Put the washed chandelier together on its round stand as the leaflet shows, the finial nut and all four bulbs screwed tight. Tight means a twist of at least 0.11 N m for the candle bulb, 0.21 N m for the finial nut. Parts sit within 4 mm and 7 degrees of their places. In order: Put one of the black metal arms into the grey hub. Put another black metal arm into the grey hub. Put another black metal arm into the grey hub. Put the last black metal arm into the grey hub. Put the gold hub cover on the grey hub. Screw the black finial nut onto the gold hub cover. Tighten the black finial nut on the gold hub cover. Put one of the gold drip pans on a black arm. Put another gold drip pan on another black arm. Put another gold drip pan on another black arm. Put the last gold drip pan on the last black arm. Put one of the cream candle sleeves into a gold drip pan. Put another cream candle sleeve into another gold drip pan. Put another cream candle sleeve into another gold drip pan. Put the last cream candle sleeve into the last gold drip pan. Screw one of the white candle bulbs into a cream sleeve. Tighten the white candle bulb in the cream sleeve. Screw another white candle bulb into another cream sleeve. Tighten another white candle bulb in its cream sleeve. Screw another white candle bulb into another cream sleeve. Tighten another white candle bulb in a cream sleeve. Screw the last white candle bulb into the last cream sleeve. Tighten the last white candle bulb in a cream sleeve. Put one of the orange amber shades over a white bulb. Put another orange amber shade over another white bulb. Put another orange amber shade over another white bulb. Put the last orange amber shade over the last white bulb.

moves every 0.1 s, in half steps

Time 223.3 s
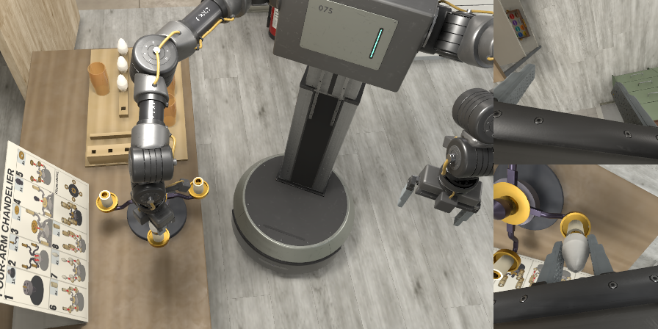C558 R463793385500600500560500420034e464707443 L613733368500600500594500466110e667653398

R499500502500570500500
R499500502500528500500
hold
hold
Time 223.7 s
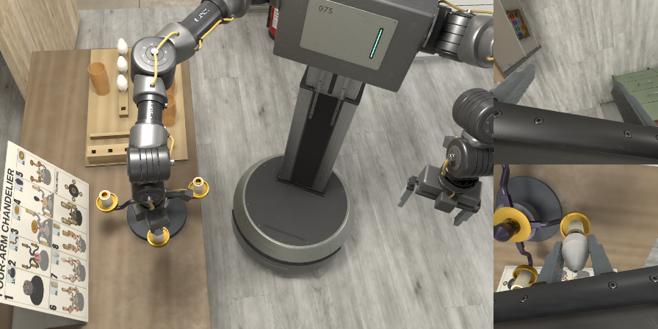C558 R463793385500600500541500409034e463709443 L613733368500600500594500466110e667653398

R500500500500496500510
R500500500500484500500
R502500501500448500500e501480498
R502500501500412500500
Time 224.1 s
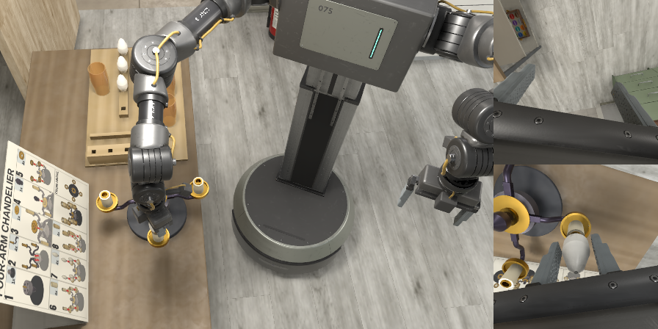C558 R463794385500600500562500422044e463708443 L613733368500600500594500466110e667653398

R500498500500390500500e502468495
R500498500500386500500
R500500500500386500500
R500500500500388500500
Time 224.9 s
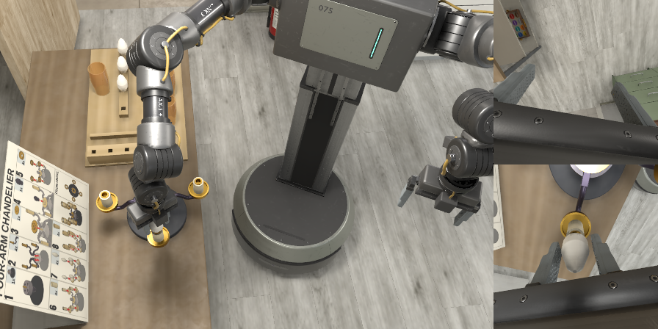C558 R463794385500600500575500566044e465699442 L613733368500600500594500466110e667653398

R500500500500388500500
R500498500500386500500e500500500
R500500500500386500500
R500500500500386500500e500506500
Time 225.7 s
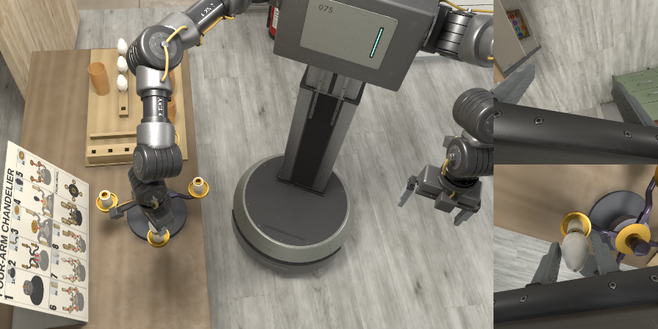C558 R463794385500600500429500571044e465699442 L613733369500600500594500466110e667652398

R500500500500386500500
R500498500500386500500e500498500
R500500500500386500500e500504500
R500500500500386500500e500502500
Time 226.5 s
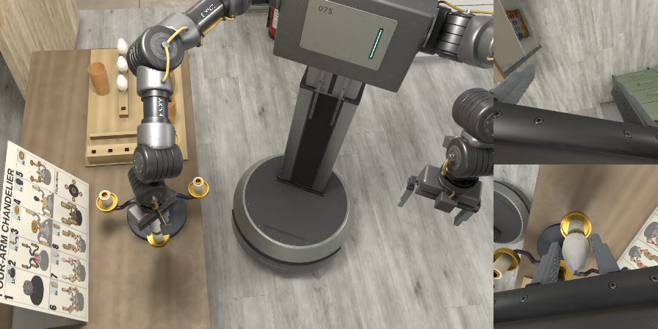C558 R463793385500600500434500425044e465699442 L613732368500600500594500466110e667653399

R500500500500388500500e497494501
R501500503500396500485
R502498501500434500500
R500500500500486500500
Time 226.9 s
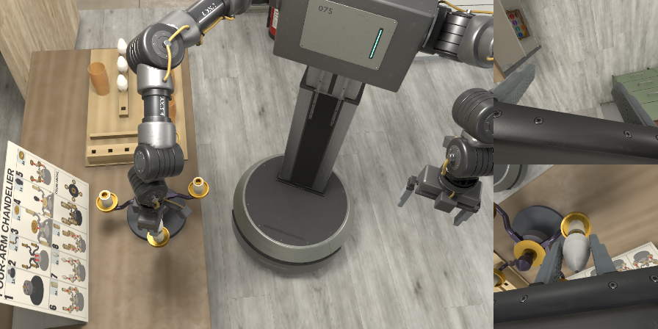C558 R463793385500600500487500401034e466697442 L613733369500600500594500466110e667653399

R500500500500546500500
R499500502500592500500
R499500502500614500500
R499500502500618500500
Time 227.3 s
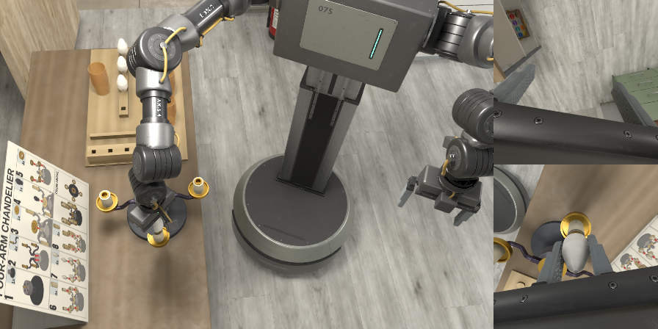C558 R463794385500600500431500428033e465700442 L613733368500600500594500466110e667653399

R499502502500618500500
R499502502500616500500
R499502502500616500500e496514500
R499502502500616500500e498500499
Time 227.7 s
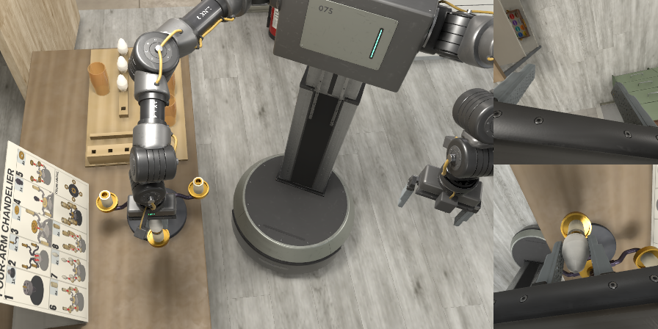C558 R463794385500600500400500504033e464705443 L613733368500600500594500466110e667653398

R501502503500616500500
R501502503502616501500e502506496
R501502503500618500500e503500499
R501500503500616500500e501498498 Le500500500
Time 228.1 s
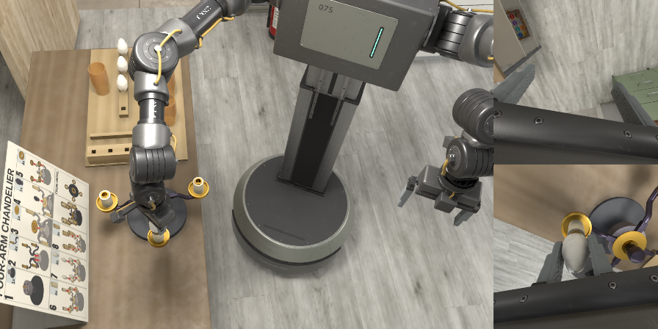C558 R463794385500600499435501576033e464705443 L613732368500600500594500466110e667652398

R501500503500616500500e498498499
R501502503502616501500e505502498
R499500502500616500500e500500500
R499500502502616501500e506502496
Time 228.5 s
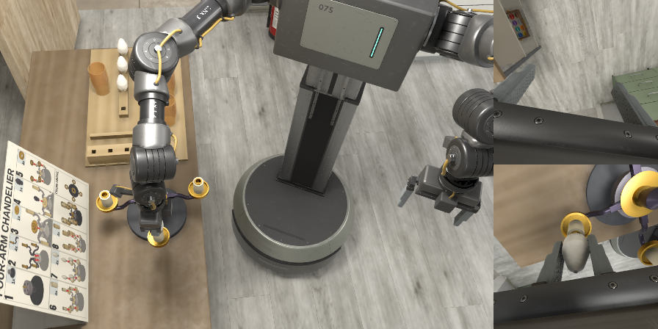C558 R463794385500600499513501599034e464705443 L613732368500600500594500466110e667652398

R499500502500618500500e500498500
R502500501500616500500e500502500
R502500501500616500500e500502500
R500500500500618500500e503502499
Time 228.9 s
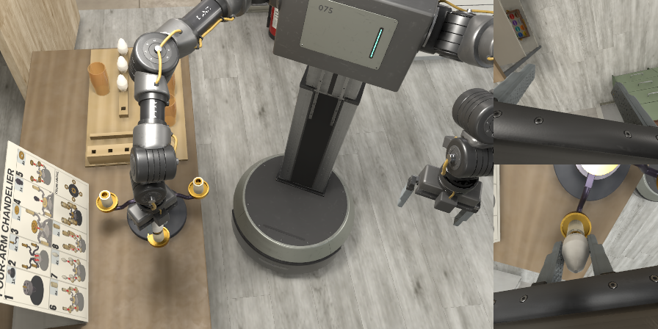C558 R463794385500600500582501557033e464705443 L613733369500600500594500466110e667653398

R500500500500616500500e504496500
R500500500500616500500
R500500500500616500500e501500498
R500500500500618500500e503496499
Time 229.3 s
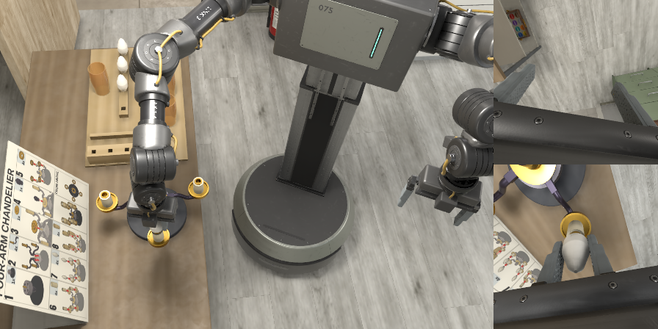C558 R463794385500600500598500478033e464706443 L613733369500600500594500466110e667653398

R500500500500616500500
R500500500500618500500e499512502
R500500500500618500500 Le500498500
R500500500500608500500e499526502
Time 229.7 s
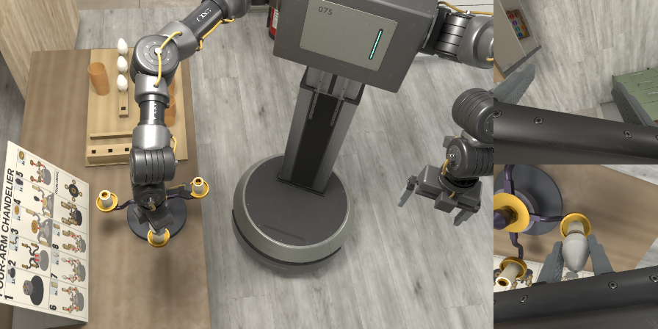C558 R463794385500600500549500413034e464707443 L613732368500600500594500466110e667653399

R499500502500570500500
R499500502500528500500
hold
hold
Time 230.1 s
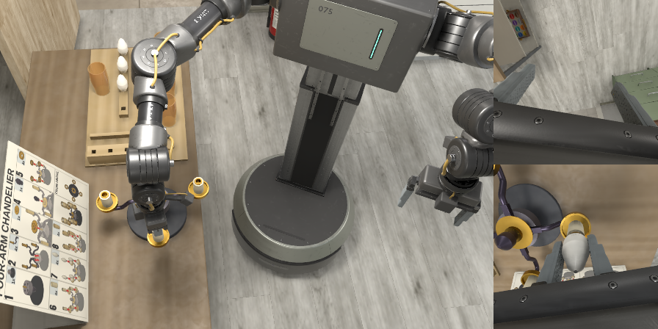C558 R463794385500600500530500405033e464710443 L613733368500600500594500466110e667653399

R500500500500496500510
R500500500500486500500
R500500500500452500500e503484499
R500500500500416500500
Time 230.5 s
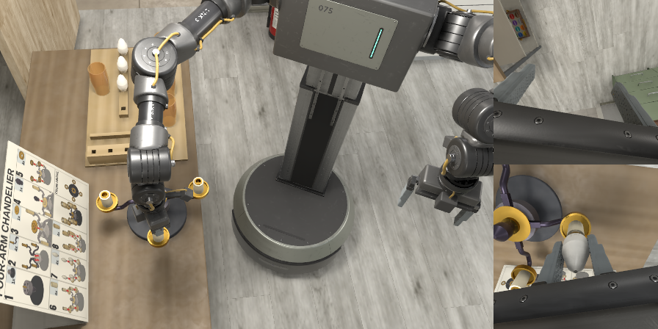C558 R463794385500600500551500414033e464709443 L613732369500600500594500466110e667652398

R500500500499398502500
R500500500499396502500
R499500502500396500500e500474500
R500500500500394500500
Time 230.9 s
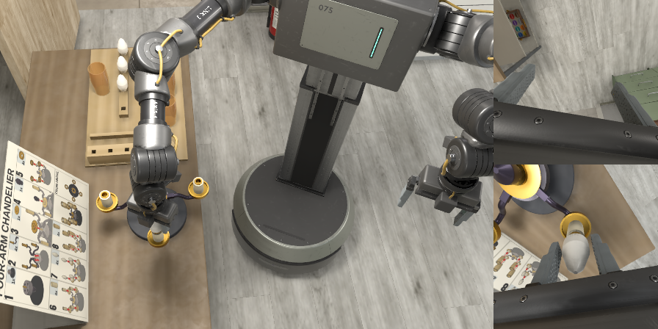C558 R463794385500600500596500471043e464705443 L613733368500600500594500466110e667652398

R500498500500396500500
R502498501500396500500
R502500501500394500500
R500500500500396500500
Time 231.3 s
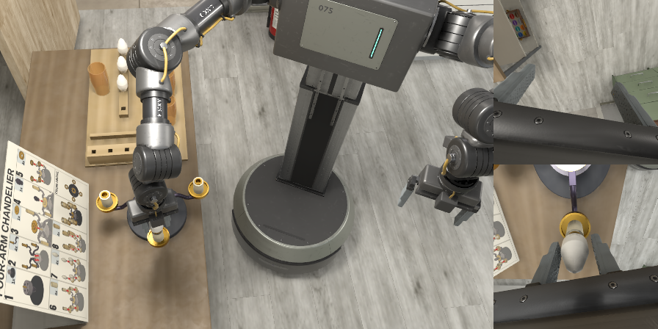C558 R463794385500600500590500544043e465700442 L613733369500600500594500466110e667652398

R497500501500398500500e503494499
R500500500500396500500
R500500500499396502500e500498500
R500498500499402502485e497502501
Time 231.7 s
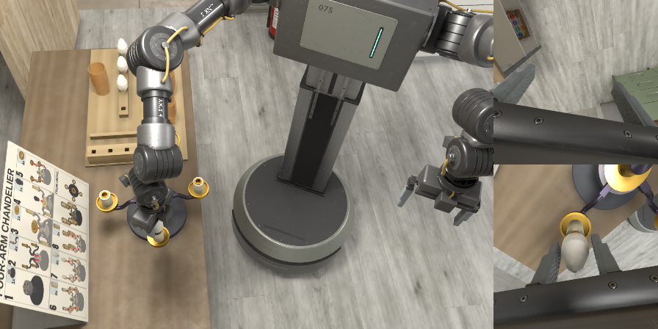C558 R463794385500600500536501593043e465699442 L613733369500600500594500466110e667652398

R499500502500442500500
R500500500500490500500
R502502501500542500500
R502502501500580500500
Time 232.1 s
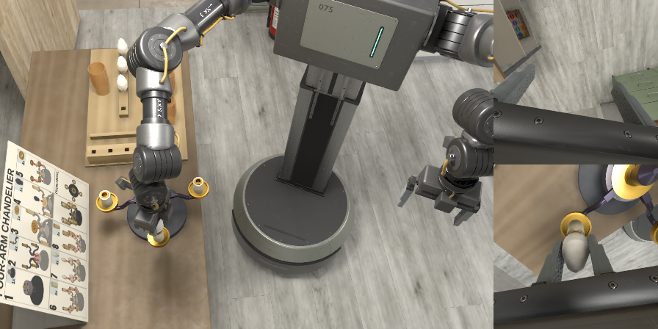C558 R463794385500600500538500592034e465700442 L613733369500600500594500466110e667652398

R502502501500600500500
R499502502500606500500
R499502502500604500500
R501502503500602500500e497508501
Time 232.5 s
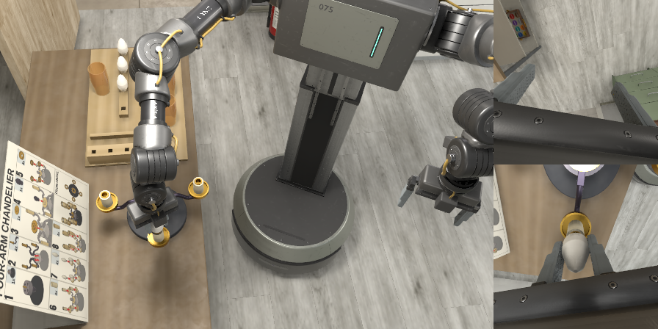C558 R463794385500600500591500542034e464705443 L613733368500600500594500466110e667652398

R502502501500604500500
R501502503500602500500e501502503
R501502503500602500500e498502499
R501502503500596500500e500494500
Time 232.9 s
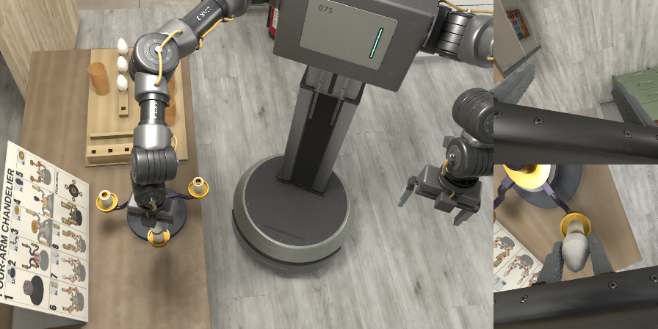C558 R463794385500600500596500472034e464705443 L613733368500600500594500466110e667652398

R502502501500564500500
hold
hold
hold
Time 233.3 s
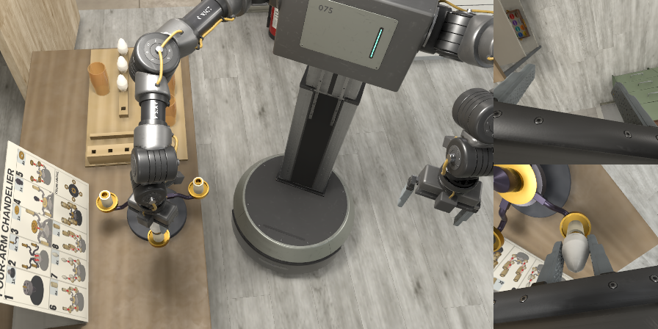C558 R463794385500600500589500454034e464705443 L613733369500600500594500466110e667652398

R501502503500538500500
R501502503500572500500
R501502503500558500500
hold
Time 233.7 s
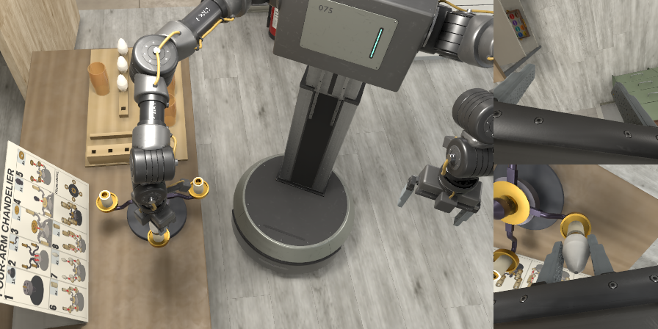C558 R463794385500600500568500427034e464707443 L613733369500600500594500466110e667652398

R500500500
R500500500500502500500
hold
hold
R500500500500528500500
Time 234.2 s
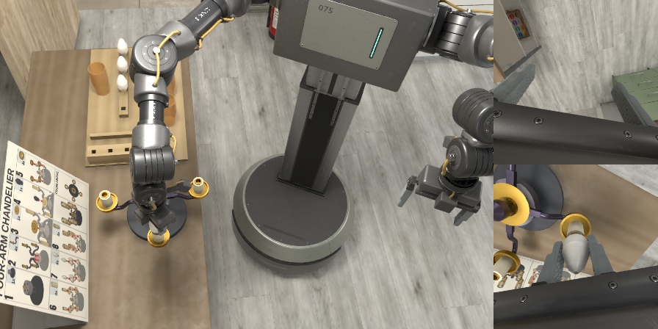C558 R463794385500600500567500426034e463707443 L613733369500600500594500466110e667652398

R500500500500552500500
R500500500500544500500
hold
R500500500500506500500
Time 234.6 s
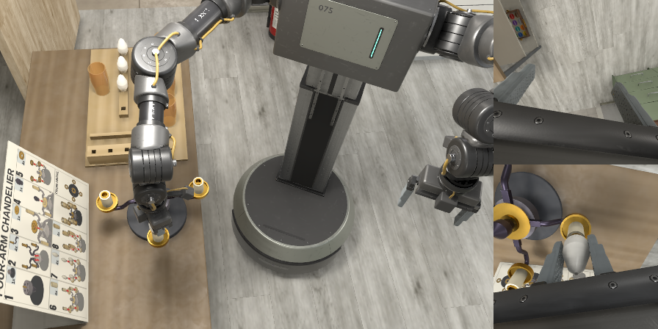C558 R463794385500600500548500412034e464709443 L613733368500600500594500466110e667652398

hold
hold
R500500500500502500515
hold
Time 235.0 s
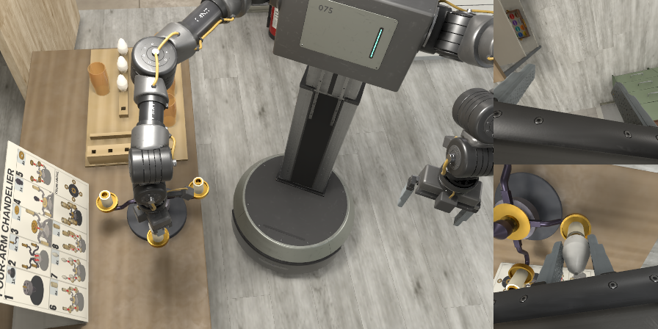C558 R463794385500600500547500412042e464709443 L613733369500600500594500466110e667652398

hold
R500500500
R500496500
R500470500e498476504
R500438500e494446504
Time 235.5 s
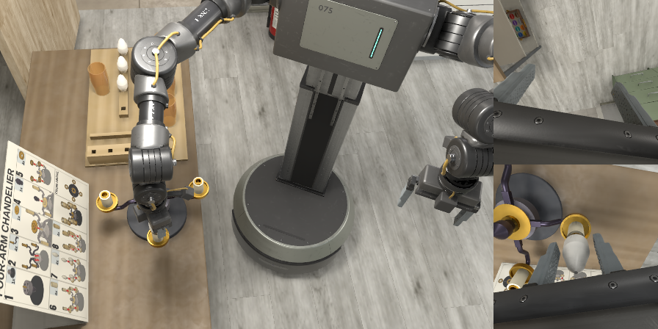C558 R463793385500600500546500411049e463707443 L613733368500600500594500466110e667652398

R500408500500500500503e495424506
R499394506500498500500e497408512
R493398525500490500500e482406529
R486420551501480498500e464416550
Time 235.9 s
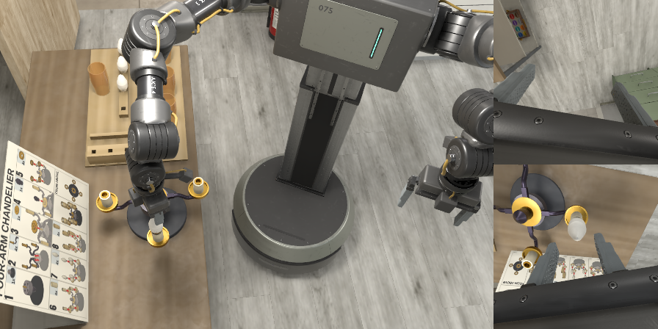C558 R463773387499600499549500413052e461690447 L614733368500600500594500466110e667652398

R475464579501460498500e442444570
R468506600503444499500
R464530609502436501500
R465532607500434500500
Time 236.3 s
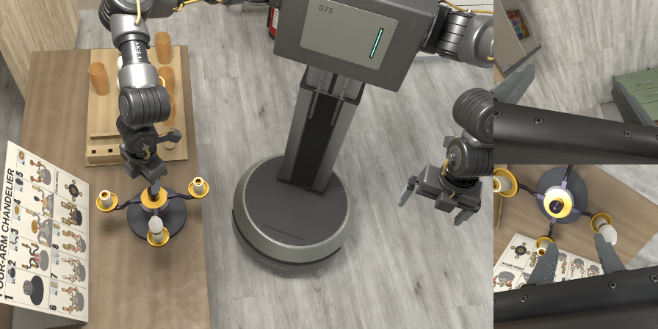C558 R457771405499600500576500435052e448683463 L613733369500600500594500466110e667653398

R468532606501434498500
R468532606501434498500
R468532606500436500500
R468532606502436501500
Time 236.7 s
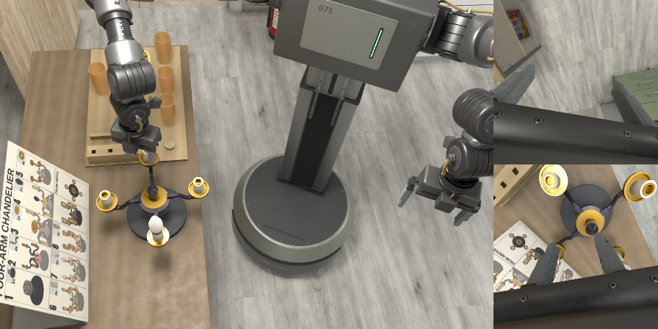C558 R450777427500600499597500477052e436686483 L613733368500600500594500466110e667653398

R468532606502436501500
R466532605500434500500
R468532606500434500500
R468530606502434501500
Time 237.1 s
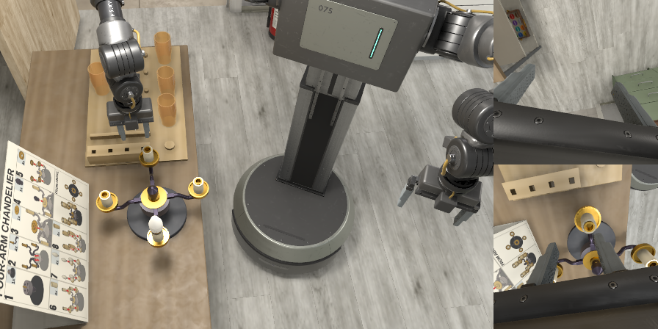C558 R443784449500600499597500524052e429691504 L613733368500600500594500466110e667653398

R468530606502436501500
R467532608502434501500
R467532608500434500500
R468532606500434500500
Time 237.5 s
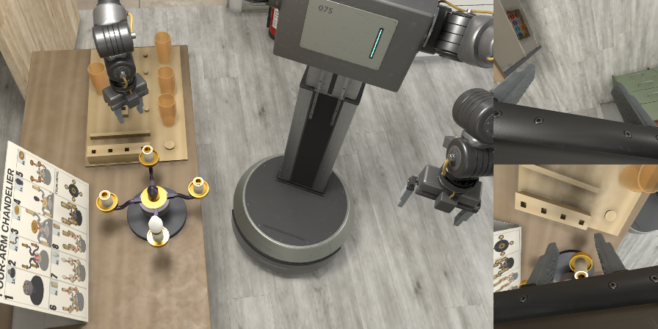C558 R437790471500600499576501565052e427700527 L613733368500600500594500466110e667653398

R468534606500434500500
R468534606502434501500
R468532606502434501500e532534604 Le498500499
R468532606502434501500e533510596
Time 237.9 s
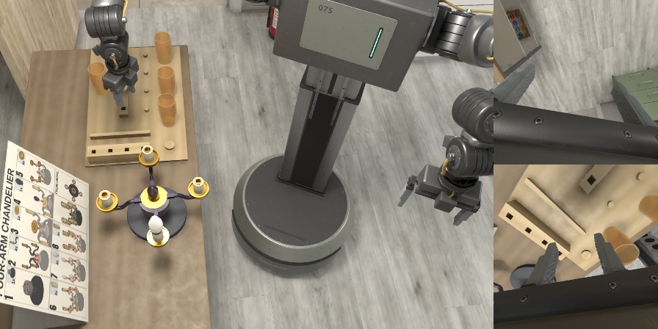C558 R430797493501600499539500592052e432710550 L613733369500600500594500466110e667653398

R465532612501432503500e540500592
R463530611499432502500e542500587
R466530605499434502500e542502576
R468532604500436500500
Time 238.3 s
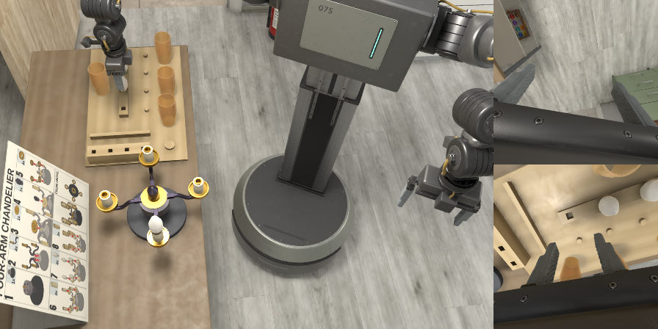C558 R423804515500600500492500600052e440710567 L613733369500600500594500466110e667653398

R474534587500444500500
R479536565502458501500
R487538538501476503500
R495538515
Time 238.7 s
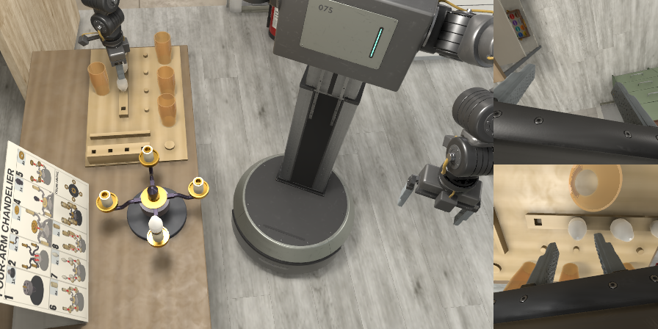C558 R418812530500600500462500593052e444709574 L613733369500600500594500466110e667652398

R498524504
R500508500
hold
hold
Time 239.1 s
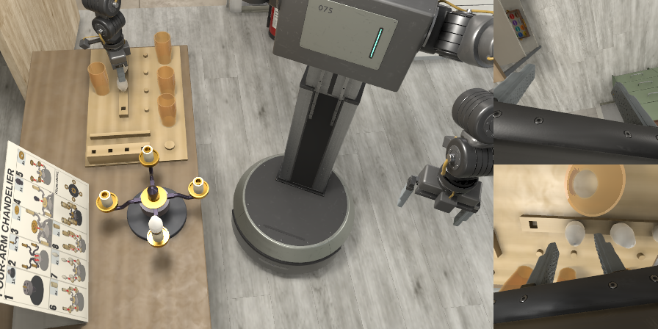C558 R418815530500600500462500592052e444709573 L613733369500600500594500466110e667652398

hold
hold
R501500498
hold
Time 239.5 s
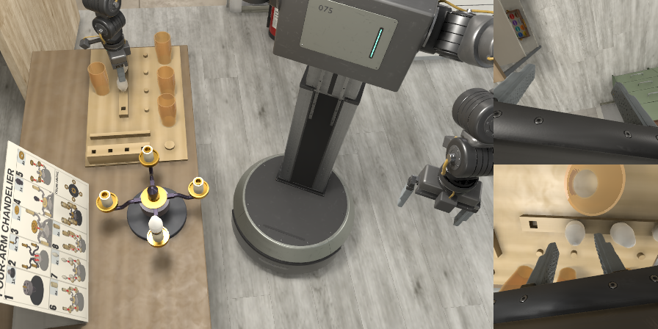C558 R418815530499600500462500592052e444709573 L613733369500600500594500466110e667652398

R501500498
hold
hold
R500522500e495512491
R501544498e489512482
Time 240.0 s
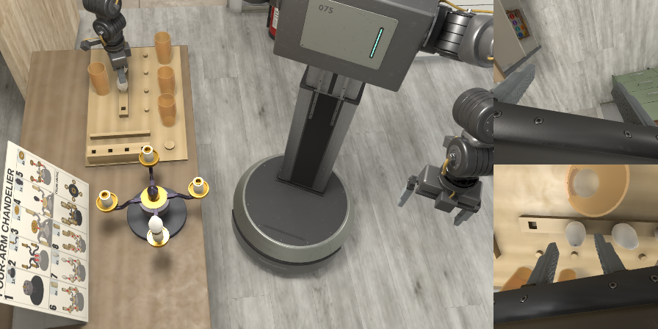C558 R418818530499600500462500592052e443710572 L613733369500600500594500466110e667652398

R501554498e478504466
R501552498501500498500e473494457
R500544500e475494458
R502532501e485498471
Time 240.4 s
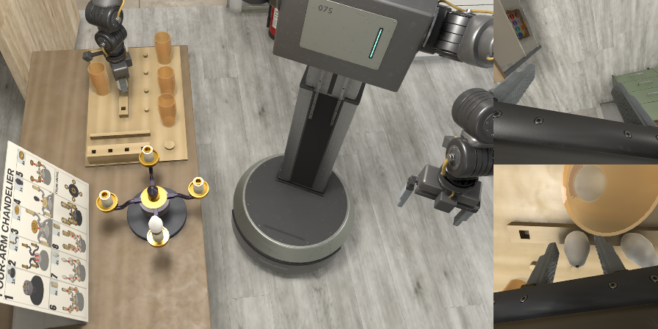C558 R418828530501600501462500592052e438710564 L613733368500600500594500466110e667653398

R502516501e494498489
R502504501e496498494
Re500498500
R500500500500500500476
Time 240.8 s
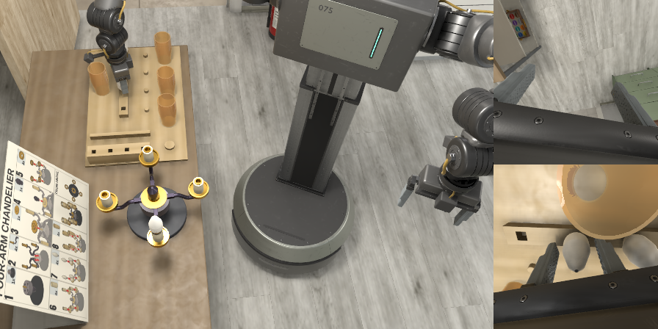C558 R419829530500600500462500593052e437710562 L613733369500600500594500466110e667653398

hold
hold
hold
hold
hold
